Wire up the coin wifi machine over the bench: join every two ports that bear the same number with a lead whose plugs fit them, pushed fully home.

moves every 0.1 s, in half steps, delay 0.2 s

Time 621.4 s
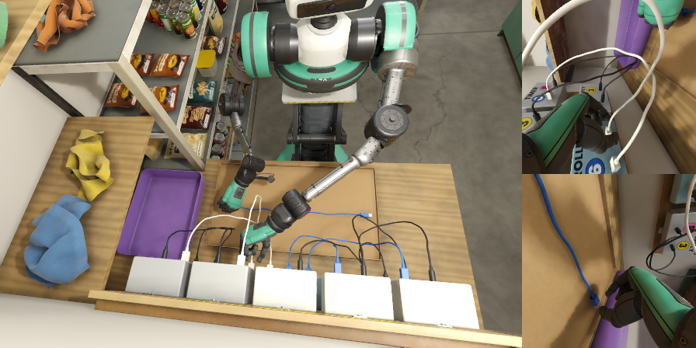C564 R430746335430571505492500400010t515529624i515564626m507543574r490540566l479539560e437723436 L466707280484568428599511489011t515471624i515434625m506456573r491460566l478460559e564669361

L519470506
L540470514500496500500
L563484529502488499500
L578498544502478499500
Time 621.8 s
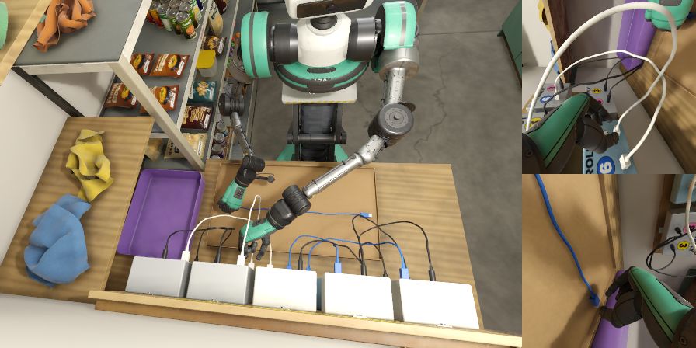C564 R430747335430571505492500400010t515529624i515564626m507543574r490540566l479539560e437723436 L467702281484568428599511489011t515471624i515435625m506456574r491460566l478460559e567666360

L586512556504472498500
L587516562504470498500e589512507
L586514565504468498500e580514512
L583510568503466496500
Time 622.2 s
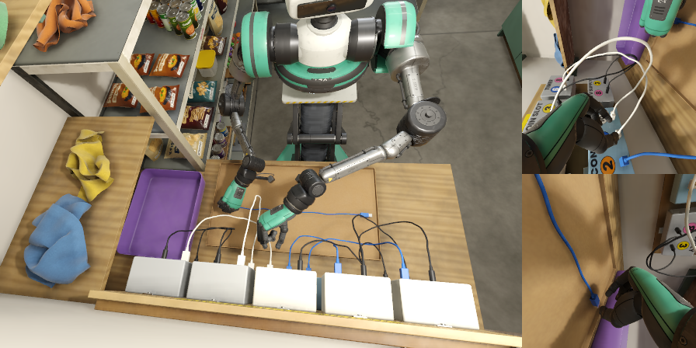C564 R430746335430571505492500400010t515529624i515564626m507543574r490540566l479539560e437723436 L483701289495568427599510502011t515471624i515435625m506456574r491460566l478460559e586665359

L583514568503464496500
L581520565503462496500
L578528562503460496500
L575534557504460496500
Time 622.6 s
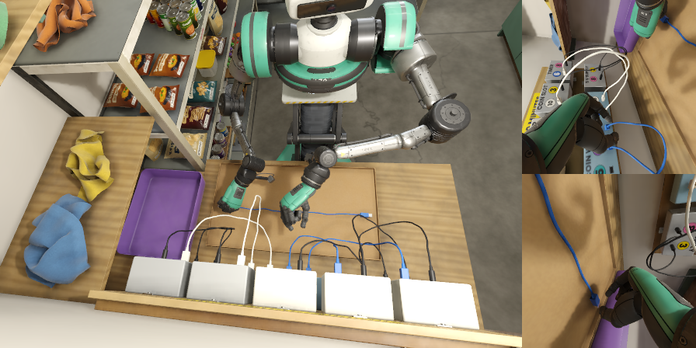C564 R430747335430571505492500400010t515529624i515564626m507543574r490540566l479539560e437724436 L502703304513569429596509526011t515471624i515435625m506456574r491460566l478460559e602669362

L571540549504460496500e519518511
L569546544504460496500e512518510
L566550539504460496500e506524508
L563552533504460496500e504528509
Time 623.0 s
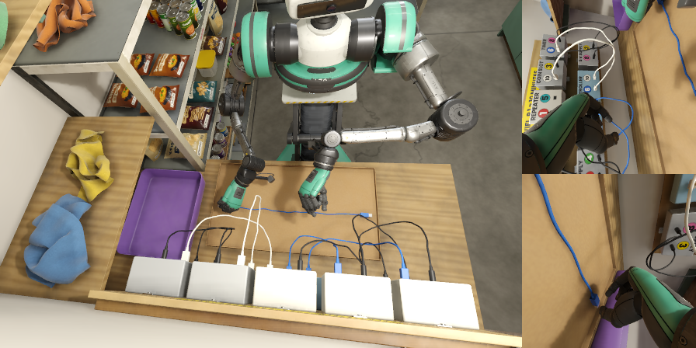C564 R430746335430571505492500400010t515529624i515564626m507543574r490540566l479539560e437724436 L518710316532570437585507552011t515471624i515435625m506456574r491460566l478460559e608673365

L562554525503460496500e500530509
L561556519503460496500e500528509
L560560513504460496500
L557560507503460496500
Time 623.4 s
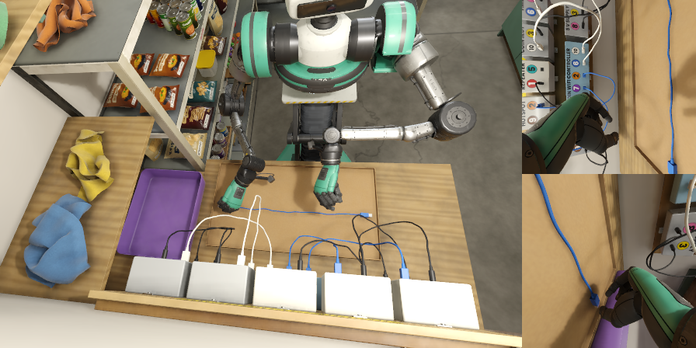C564 R430746335430571505492500400010t515529624i515564626m507543574r490540566l479539560e437723436 L532720324549571450567505574011t515471624i515435625m506456574r491460566l478460559e610679367

L554562500504462498500
L554564496504462498500
L551562490504462498500
L546560489502464499500
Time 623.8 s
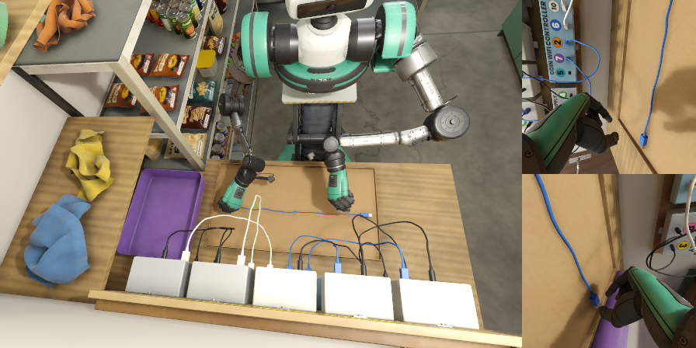C564 R430746335430571505492500400010t515529624i515564626m507543574r490540566l479539560e437724436 L545733326563571468544502590011t515471624i515435625m506456574r491460566l478460559e610685370

L537550488502470499500e489518505
L527536491502478499500
L515518495500488500500
L505506497500496500500
